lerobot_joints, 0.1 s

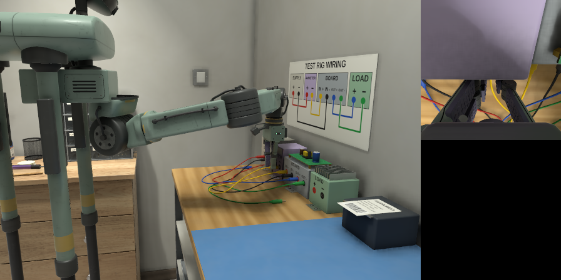R joints 27 103 -90 89 103 -90 59, 754 170 879, 0 0 -100, 4 -100 0, 11. Torso joints 618. Base. Camera 343 -918 1194, 16 97 -19, 99 -16 0
{"j1.pos": 27.3, "j2.pos": 102.9, "j3.pos": -90.3, "j4.pos": 88.9, "j5.pos": 103.1, "j6.pos": -90.3, "j7.pos": 59.4, "grip.pos": 9, "t1.pos": 618.1, "forward.pos": 0.0, "left.pos": 0.0, "turn_left.pos": 0.0}

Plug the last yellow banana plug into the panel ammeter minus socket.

{"j1.pos": 26.8, "j2.pos": 102.7, "j3.pos": -90.4, "j4.pos": 87.7, "j5.pos": 102.7, "j6.pos": -90.3, "j7.pos": 58.7, "grip.pos": 0, "t1.pos": 618.1, "forward.pos": 0.0, "left.pos": 0.0, "turn_left.pos": 0.0}
